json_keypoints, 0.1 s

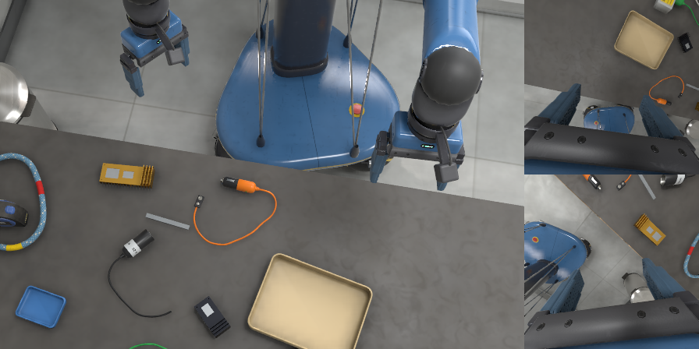R 314 -372 200, 15 -3 -99, 56 -82 11, 94. L 607 2 290, 23 -9 -97, -25 -97 3, 94. Base. Camera 938 -282 1240, -36 6 -93, 15 99 0
{"right": {"points": [296.9, -369.1, 318.5, 282.7, -325.5, 193.8, 346.3, -419.3, 205.9]}, "left": {"points": [580.3, 12.6, 406.4, 593.0, -53.3, 291.8, 621.9, 57.0, 288.3]}, "base": [0.0, 0.0, 0.000]}

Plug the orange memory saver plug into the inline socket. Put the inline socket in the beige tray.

{"right": {"points": [297.8, -369.2, 318.4, 283.4, -325.5, 193.8, 347.0, -419.4, 205.7]}, "left": {"points": [581.4, 12.5, 406.0, 593.9, -53.4, 291.3, 622.8, 56.8, 287.8]}, "base": [26.7, 2.9, -0.032]}
